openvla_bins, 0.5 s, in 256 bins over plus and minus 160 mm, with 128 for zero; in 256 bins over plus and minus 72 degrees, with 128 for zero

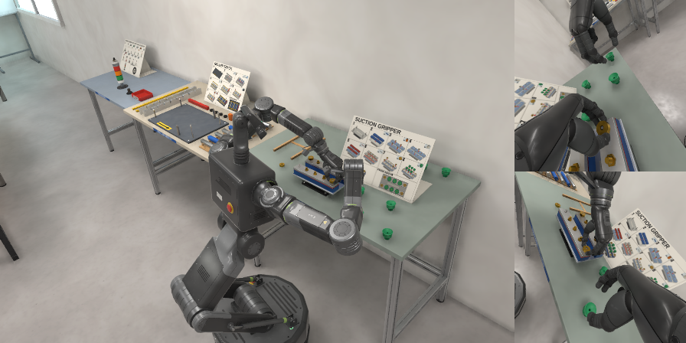R 385 89 1715, 10 83 55, 22 -56 80, 47, tips 15 16 125, 24 77 126, 6 77 126, -10 40 66, -21 39 59. L 347 38 1891, 10 83 55, -79 -27 55, 19, tips 16 -29 124, 23 -63 126, 6 -63 125, -10 -42 56, -22 -41 51. Base. Camera 2066, -11 -83 -55

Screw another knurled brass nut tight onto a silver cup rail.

128 128 128 128 128 128 124 128 128 128 128 128 128 128 128 128 128 128 128 128 128 128 128 128 128 135 186 168 10 128 128 128 128 128 128 128 128 128 128 128 128 128 128 128 128 128 128
